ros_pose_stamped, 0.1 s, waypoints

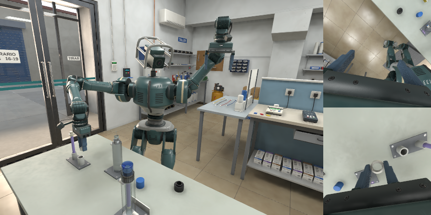R 502 -261 163, 1 0 -100, -57 -82 0, 33. L 273 396 570, 0 0 -100, 0 -100 0, 110. Base. Camera 1196 257 593, -95 -16 -26, -17 99 2
right_pose: {position: {x: 0.5021, y: -0.2611, z: 0.1633}, orientation: {x: 0.954, y: -0.299, z: 0.003, w: 0.001}}
right_gripper: {position: 0.0329}
left_pose: {position: {x: 0.2728, y: 0.3956, z: 0.5703}, orientation: {x: -1.000, y: -0.001, z: 0.000, w: 0.000}}
left_gripper: {position: 0.1100}
base: {forward: 0.0000, left: 0.0000, turn_left: 0.000}

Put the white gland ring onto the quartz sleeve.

right_pose: {position: {x: 0.4870, y: -0.2217, z: 0.1926}, orientation: {x: 0.954, y: -0.298, z: 0.004, w: 0.002}}
right_gripper: {position: 0.0293}
left_pose: {position: {x: 0.2727, y: 0.3958, z: 0.5702}, orientation: {x: -1.000, y: -0.001, z: 0.000, w: 0.000}}
base: {forward: 0.0002, left: 0.0000, turn_left: 0.000}
